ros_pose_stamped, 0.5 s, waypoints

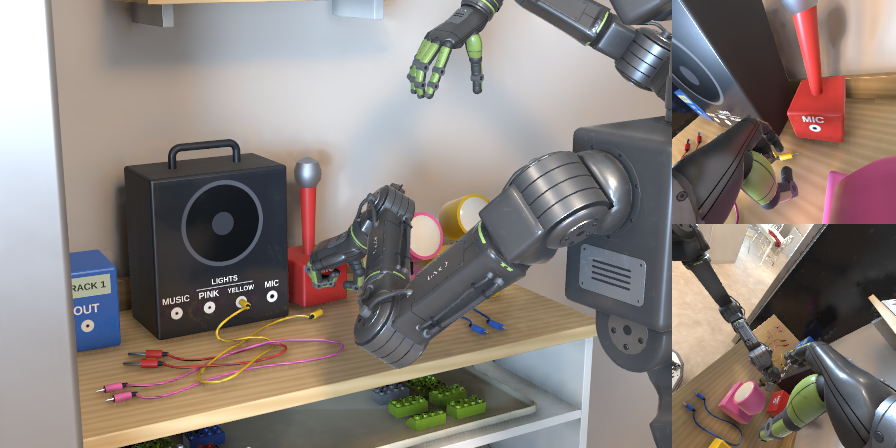R 496 0 413, 6 3 -100, -5 100 3, 96, tips 15 -12 123, 21 106 124, 4 106 126, -12 107 121, -28 104 102. L 617 156 54, 24 -20 -95, -79 -61 -8, 13, tips 18 -28 106, 17 -67 108, 6 -43 74, -10 -40 66, -21 -39 59. Base. Camera -811 1146 627, 80 -55 -25, -57 -82 0
right_pose: {position: {x: 0.4960, y: -0.0005, z: 0.4127}, orientation: {x: -0.026, y: 0.999, z: 0.015, w: 0.031}}
right_gripper: {position: 0.0960}
right_thumb: {thumb_x: 0.0154, thumb_y: -0.0120, thumb_z: 0.1227}
right_index: {index_x: 0.0214, index_y: 0.1055, index_z: 0.1243}
right_middle: {middle_x: 0.0037, middle_y: 0.1063, middle_z: 0.1258}
right_ring: {ring_x: -0.0124, ring_y: 0.1071, ring_z: 0.1214}
right_little: {little_x: -0.0279, little_y: 0.1044, little_z: 0.1022}
left_pose: {position: {x: 0.6168, y: 0.1564, z: 0.0544}, orientation: {x: 0.884, y: -0.441, z: 0.155, w: 0.035}}
left_gripper: {position: 0.0125}
left_thumb: {thumb_x: 0.0177, thumb_y: -0.0276, thumb_z: 0.1061}
left_index: {index_x: 0.0173, index_y: -0.0671, index_z: 0.1080}
left_middle: {middle_x: 0.0064, middle_y: -0.0431, middle_z: 0.0740}
left_ring: {ring_x: -0.0098, ring_y: -0.0403, ring_z: 0.0659}
left_little: {little_x: -0.0212, little_y: -0.0388, little_z: 0.0591}
base: {forward: 0.0000, left: 0.0000, turn_left: 0.000}

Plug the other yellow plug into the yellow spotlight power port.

right_pose: {position: {x: 0.4952, y: 0.0008, z: 0.4131}, orientation: {x: -0.020, y: 0.999, z: 0.011, w: 0.035}}
right_thumb: {thumb_x: 0.0155, thumb_y: -0.0120, thumb_z: 0.1227}
right_index: {index_x: 0.0213, index_y: 0.1063, index_z: 0.1239}
right_middle: {middle_x: 0.0037, middle_y: 0.1068, middle_z: 0.1257}
right_ring: {ring_x: -0.0123, ring_y: 0.1073, ring_z: 0.1214}
right_little: {little_x: -0.0279, little_y: 0.1037, little_z: 0.1027}
left_pose: {position: {x: 0.6377, y: 0.1759, z: 0.0211}, orientation: {x: 0.834, y: -0.521, z: 0.156, w: 0.094}}
left_gripper: {position: 0.0128}
left_thumb: {thumb_x: 0.0177, thumb_y: -0.0275, thumb_z: 0.1061}
left_index: {index_x: 0.0173, index_y: -0.0670, index_z: 0.1080}
left_middle: {middle_x: 0.0064, middle_y: -0.0431, middle_z: 0.0741}
left_ring: {ring_x: -0.0098, ring_y: -0.0401, ring_z: 0.0651}
left_little: {little_x: -0.0208, little_y: -0.0388, little_z: 0.0586}
